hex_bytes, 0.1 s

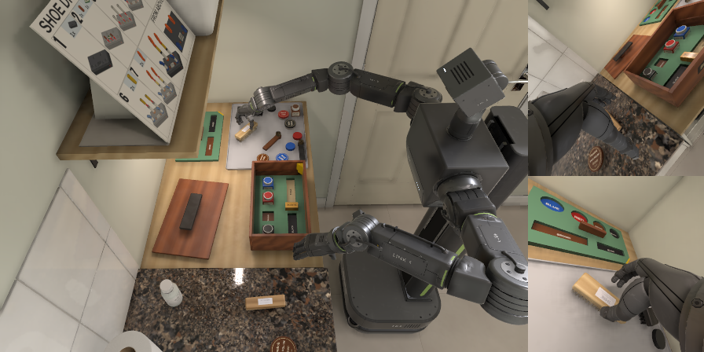R -110 1025 1107, 0 100 0, -78 0 62, 45, tips 13 11 104, 20 68 105, 5 68 106, -8 33 55, -18 33 50. L 113 898 447, 0 100 0, 97 0 -26, 81, tips 13 10 103, 18 -89 104, 3 -90 105, -11 -90 102, -24 -88 86. Base. Camera 1088, -2 78 63, 100 3 0

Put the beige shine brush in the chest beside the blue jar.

8007FE856800800800713800800800800800800800800800800800800800800800800800800800800800000800800800800800800800800800800800800800800800800800800
